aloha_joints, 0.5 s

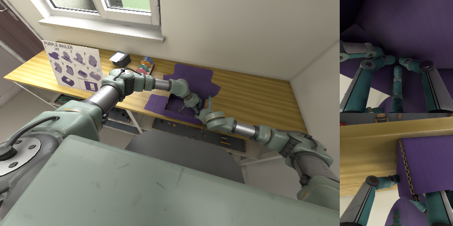R joints 51 33 -88 115 42 -93 60, 494 -94 38, 60 10 -79, 41 81 41, 80, tips 0 2 139, 25 17 150, -96 57 127. L joints 68 17 -100 77 95 -42 -29, 535 -59 25, 12 -56 -82, 17 83 -53, 13, tips 0 15 146, 14 -3 145, -13 -4 145. Torso joints 420. Base. Head 15 59. Camera 91 17 659, 49 13 -86, 26 -97 0
[1.187, 0.298, -1.748, 1.351, 1.654, -0.739, -0.508, 0.09, 0.000, 0.015, 0.146, 0.014, -0.003, 0.145, -0.013, -0.004, 0.145, 0.887, 0.569, -1.539, 2.012, 0.740, -1.622, 1.043, 0.56, 0.000, 0.002, 0.139, 0.025, 0.017, 0.150, -0.096, 0.057, 0.127, 0.420, 0.000, 0.000, 0.000, 0.261, 1.032]

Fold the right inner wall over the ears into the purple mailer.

[1.181, 0.288, -1.747, 1.345, 1.653, -0.733, -0.510, 0.23, 0.000, 0.024, 0.149, 0.015, -0.017, 0.148, -0.018, -0.019, 0.149, 0.889, 0.562, -1.540, 2.016, 0.735, -1.620, 1.038, 0.56, 0.000, 0.011, 0.134, 0.018, 0.010, 0.150, -0.100, 0.055, 0.125, 0.420, 0.000, 0.000, 0.000, 0.259, 1.032]
